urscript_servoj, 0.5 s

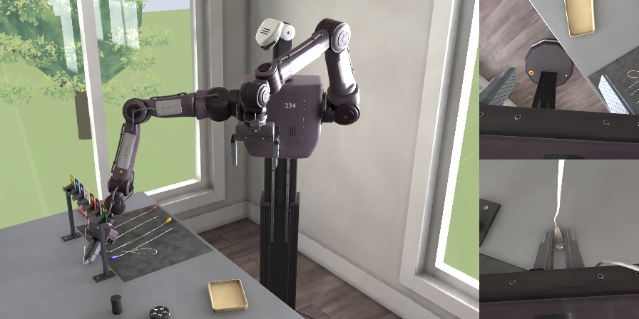R joints 49 87 -123 79 24 -10 115, 345 -665 14, 63 -31 -72, -44 -90 0, 13. L joints 159 -10 -138 93 -16 65 -152, 439 -67 445, 0 0 -100, 0 -100 0, 110. Torso joints 869. Camera 1940 54 1049, -92 -10 -37, -11 99 0
servoj([0.8606, 1.5236, -2.1540, 1.3741, 0.4198, -0.1825, 2.0046]) # right
rq_move(225) # right
servoj([2.7791, -0.1747, -2.4034, 1.6157, -0.2784, 1.1264, -2.6478]) # left
rq_move(0) # left
set_torso([0.869])

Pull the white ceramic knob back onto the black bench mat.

servoj([0.8397, 1.5386, -2.1207, 1.3859, 0.4108, -0.1770, 1.9950]) # right
rq_move(232) # right
servoj([2.7844, -0.1737, -2.4027, 1.6098, -0.2790, 1.1371, -2.6487]) # left
set_torso([0.865])
